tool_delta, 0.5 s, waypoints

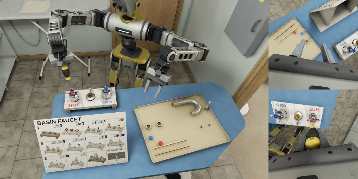R -334 748 738, 0 100 0, -89 0 -46, 31. L 121 744 607, -28 88 -39, -81 0 58, 50. Base. Camera 1040, 4 76 64, 100 -5 0

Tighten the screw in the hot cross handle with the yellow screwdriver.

R501501500500500378490 L500500500 B500500500
